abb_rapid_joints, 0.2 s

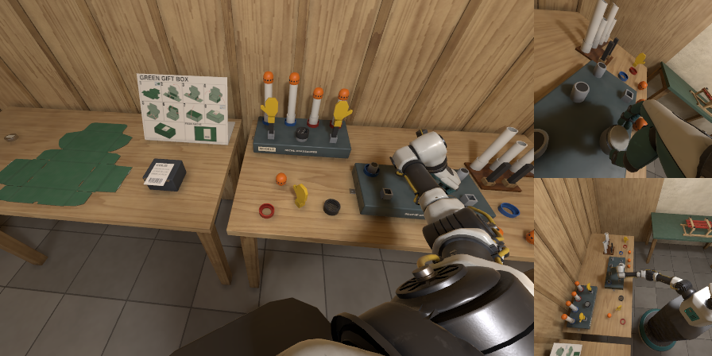R joints 14 53 54 14 -87 102, 266 -760 105, -1 -3 -100, -59 -81 2, 43, tips 15 17 124, 24 74 126, 7 74 125, -10 43 56, -22 42 51. Torso joints 420. Base. Head -25 48. Camera 64 -40 721, 60 -28 -75, -42 -91 0
MoveAbsJ [13.7,53.5,53.6,13.9,-86.7,101.6], vmax, fine, tool0;
g_MoveTo 42.9;
Set_thumb [15.3,16.5,124.4];
Set_index [23.8,74.4,125.5];
Set_middle [6.5,74.4,125.1];
Set_ring [-10.5,42.8,55.8];
Set_little [-22.2,42.3,50.8];
Set_torso [419.9];
Set_base [0.0,0.0,0.0];
Set_head [-24.9,48.1];

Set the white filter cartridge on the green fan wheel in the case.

MoveAbsJ [11.2,56.2,58.4,17.3,-89.5,102.2], vmax, fine, tool0;
g_MoveTo 68.6;
Set_thumb [15.3,2.6,124.4];
Set_index [23.8,90.4,125.5];
Set_middle [6.5,90.4,125.1];
Set_ring [-9.5,39.8,58.9];
Set_little [-21.2,40.3,55.8];
